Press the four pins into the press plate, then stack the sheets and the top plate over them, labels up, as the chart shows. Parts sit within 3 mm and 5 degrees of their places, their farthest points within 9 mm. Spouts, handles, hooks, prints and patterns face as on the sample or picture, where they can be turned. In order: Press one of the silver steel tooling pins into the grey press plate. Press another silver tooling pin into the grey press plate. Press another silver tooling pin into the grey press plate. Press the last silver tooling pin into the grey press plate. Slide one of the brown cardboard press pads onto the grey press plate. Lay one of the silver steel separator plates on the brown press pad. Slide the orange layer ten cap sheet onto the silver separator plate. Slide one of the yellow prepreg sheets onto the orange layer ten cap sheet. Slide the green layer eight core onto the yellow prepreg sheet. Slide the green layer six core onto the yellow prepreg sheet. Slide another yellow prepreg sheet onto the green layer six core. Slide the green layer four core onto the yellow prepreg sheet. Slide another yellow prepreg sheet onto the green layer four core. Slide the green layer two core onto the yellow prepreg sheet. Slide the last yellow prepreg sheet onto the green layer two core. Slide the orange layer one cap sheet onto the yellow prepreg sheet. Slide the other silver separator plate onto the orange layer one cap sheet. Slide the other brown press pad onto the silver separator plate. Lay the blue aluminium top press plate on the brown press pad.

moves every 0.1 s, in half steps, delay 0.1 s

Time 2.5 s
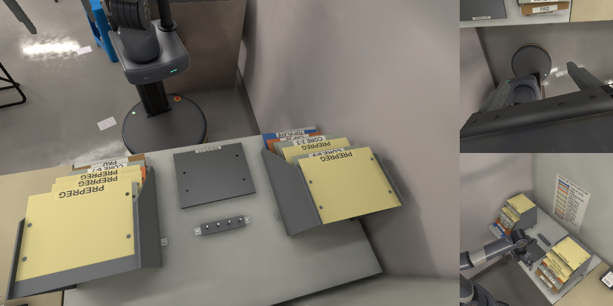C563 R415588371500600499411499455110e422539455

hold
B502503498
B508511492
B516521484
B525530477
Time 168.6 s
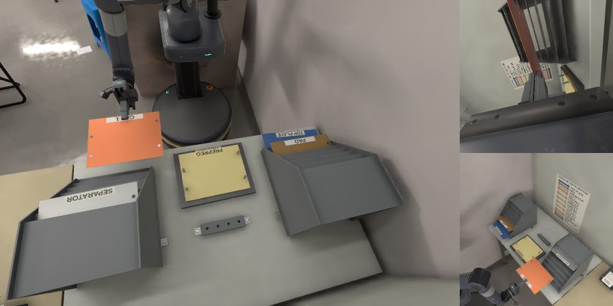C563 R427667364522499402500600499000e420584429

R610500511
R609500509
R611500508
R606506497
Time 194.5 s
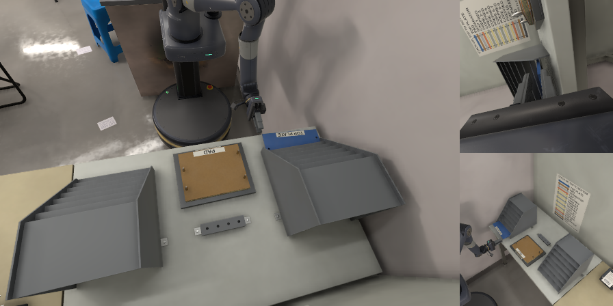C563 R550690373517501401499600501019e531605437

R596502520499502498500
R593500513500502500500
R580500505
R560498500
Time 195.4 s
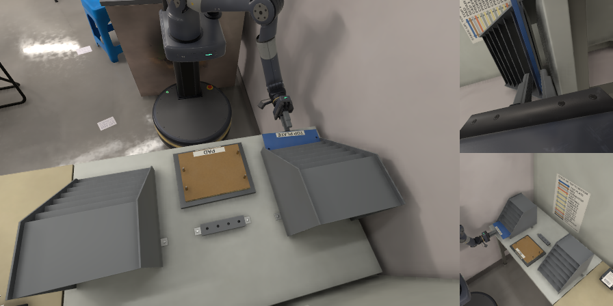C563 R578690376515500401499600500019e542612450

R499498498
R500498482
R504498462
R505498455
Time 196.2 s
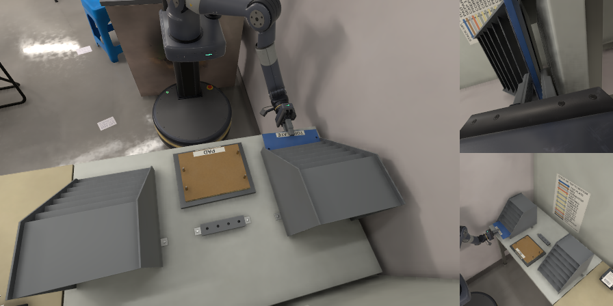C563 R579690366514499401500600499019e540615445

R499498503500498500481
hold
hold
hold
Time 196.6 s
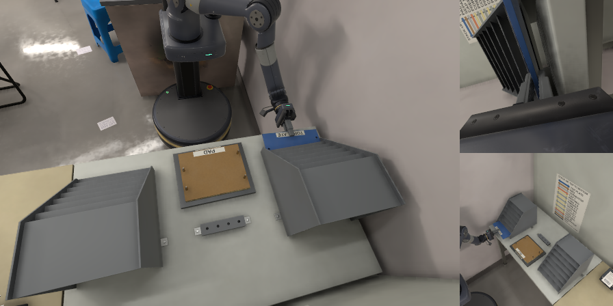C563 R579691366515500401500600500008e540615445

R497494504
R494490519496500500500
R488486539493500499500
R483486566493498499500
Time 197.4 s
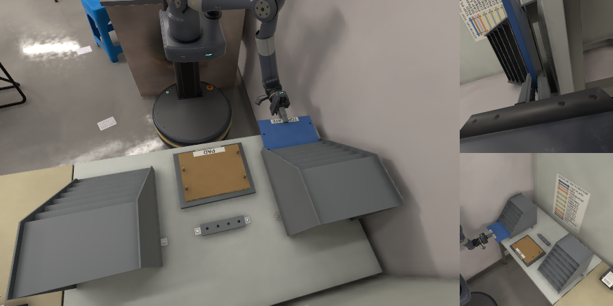C563 R575690385517499402500600499008e544610454

R470488599
R460484591495496498500
R445478574493496499500
R426466531493496499500
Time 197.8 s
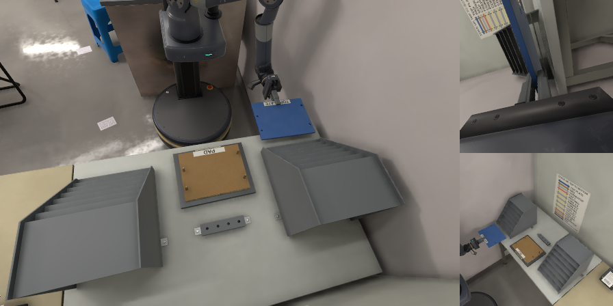C563 R568689407521499402500600499008e548606467

R412458492
R404460467
R403466461
R404476453
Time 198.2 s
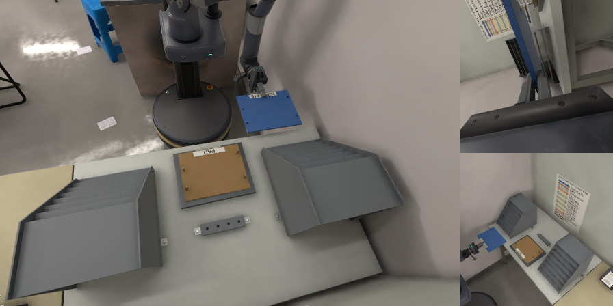C563 R550682408523498403500600498008e544600463

R407486450
R407492445
R411494445495502498500
R412494438
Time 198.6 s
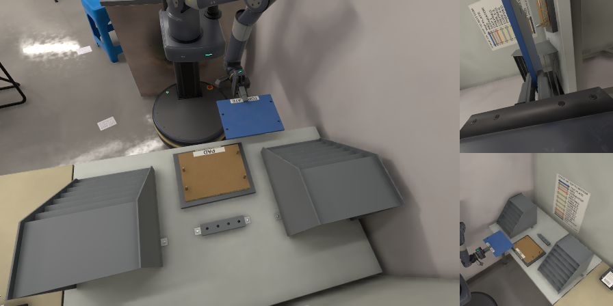C563 R530680397524498403500600498008e533599443

R418494433495502498500
R428494426
R436496418
R447494410
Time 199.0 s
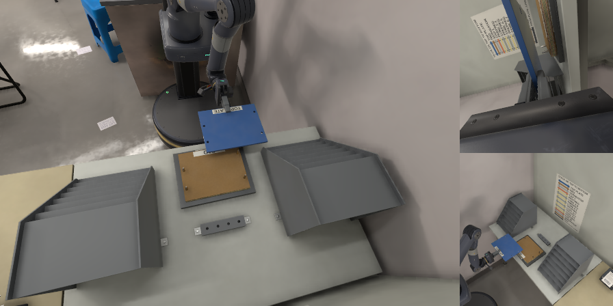C563 R513680383524499403500600499008e511600421

R458494405
R468494402
R471496400
R477494411
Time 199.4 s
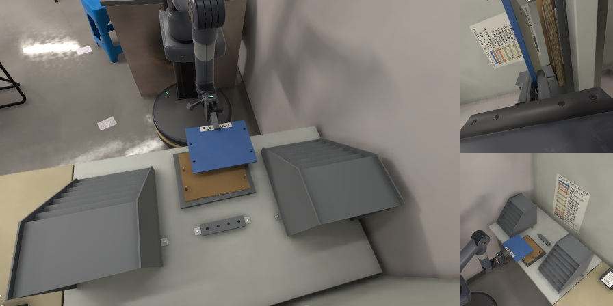C563 R503681362524499403500600499008e491597413

R481494429
R488494452
R492492470
R499492485
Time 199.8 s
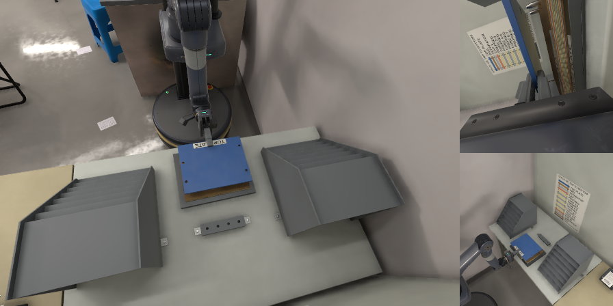C563 R498681346523499403500600498008e483598410

hold
hold
R501492502493498499500
R499492503492498497500
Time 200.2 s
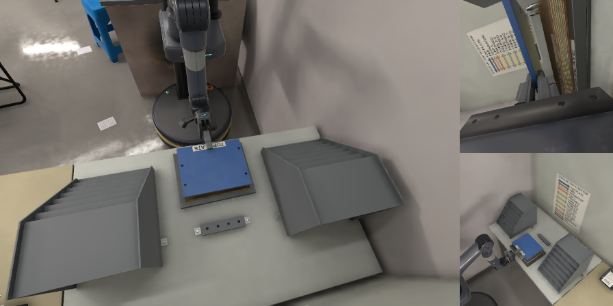C563 R498681344523498403500600498008e483598410

R498494501492500497500
hold
hold
R501496502496500500500
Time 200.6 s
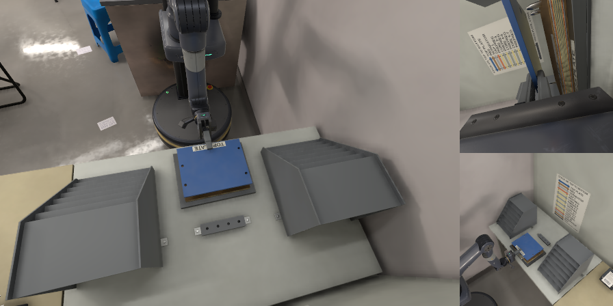C563 R498681344524497403500600497008e482599410

R501500502498500501500
R498510501
R498516501496500497500
R498516501504500500500
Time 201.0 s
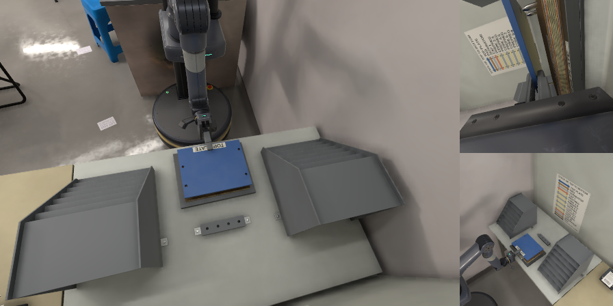C563 R498684344524499403499600499008e483600410

R501506502512500503500
R499496503
R499494503497500499500
R499496503
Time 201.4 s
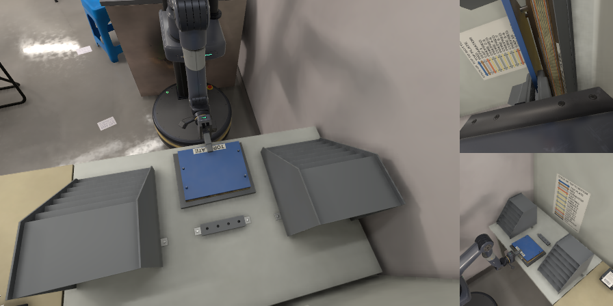C563 R498686344524507403498600507008e482598410

hold
R499498503502500499510
R499498503502500499504
R498500505
R494500521
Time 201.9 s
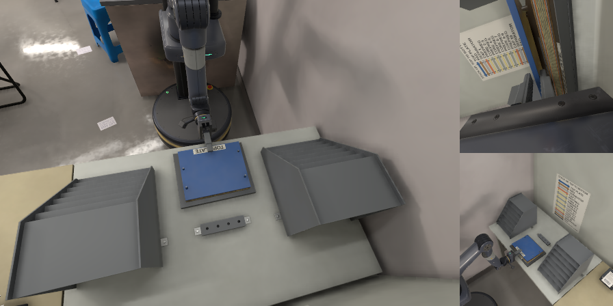C563 R498686344524509403498600509015e482597411

R490498538
R486498549
R485498556
R481490576
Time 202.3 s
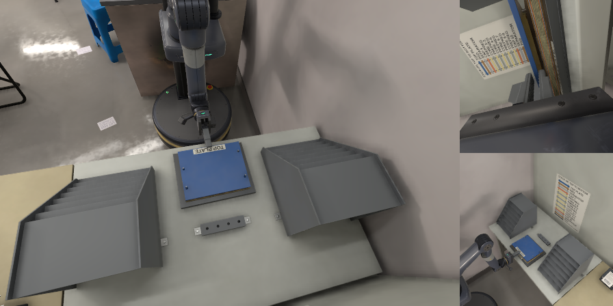C563 R497686350524509403498600508012e482597411

R477482589500500500540
R477468594498500501540
R478456591498500501540
R482458578500500500540
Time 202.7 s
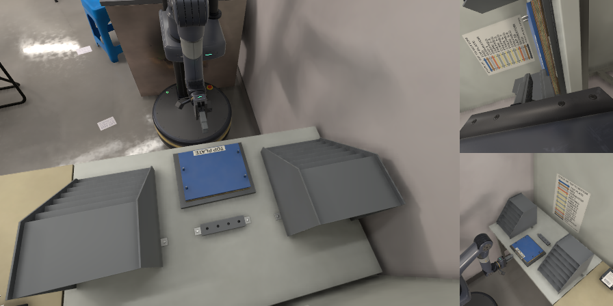C563 R492682368524508403497600508022e482595412

R486468558500500500540
R493482530500500500540
R496494511500500500540
R498498501500500500540
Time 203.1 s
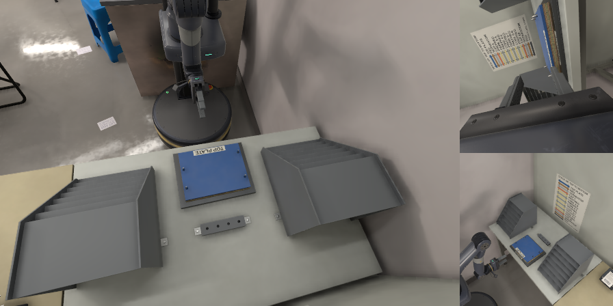C563 R490675381524509403497600508058e481590414

R498498501500500500540
R498498501499500498534
hold
hold
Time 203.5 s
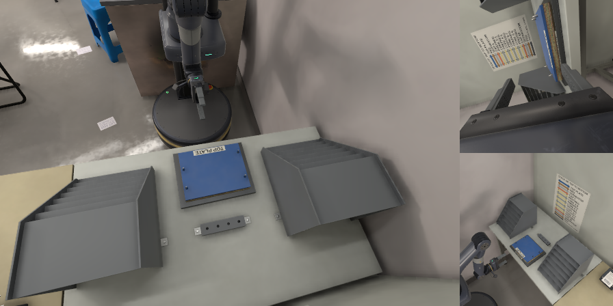C563 R490675381524508403498600508094e481590414

hold
hold
hold
hold
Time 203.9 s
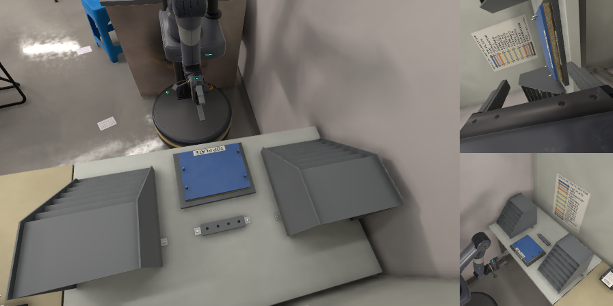C563 R490675381524508403498600508110e481590414

hold
hold
hold
hold
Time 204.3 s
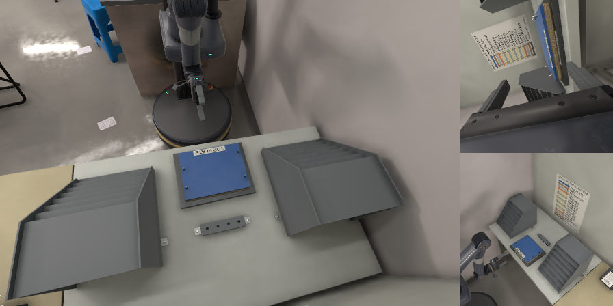C563 R490675381524508403498600508110e481590414

hold
hold
hold
hold
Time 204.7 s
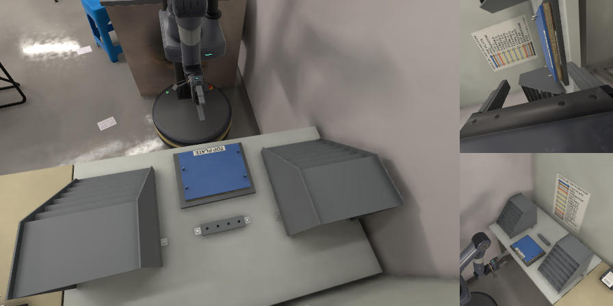C563 R490675381524508403498600508110e481590414

done
